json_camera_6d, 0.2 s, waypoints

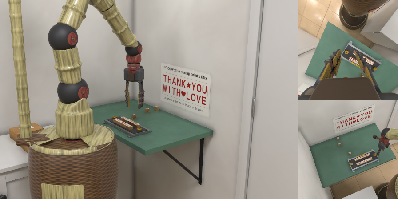R -75 19 1902, 0 96 28, -95 -9 31, 53. Camera 723, 1 -96 -28
{"arm": {"position": [-0.075, 0.019, 1.902], "rotation": [-0.320, 0.267, -0.909, -0.947, -0.092, 0.307], "gripper": 0.053}}

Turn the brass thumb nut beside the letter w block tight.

{"arm": {"position": [-0.085, -0.006, 1.881], "rotation": [-0.320, 0.256, -0.912, -0.947, -0.095, 0.306], "gripper": 0.070}}
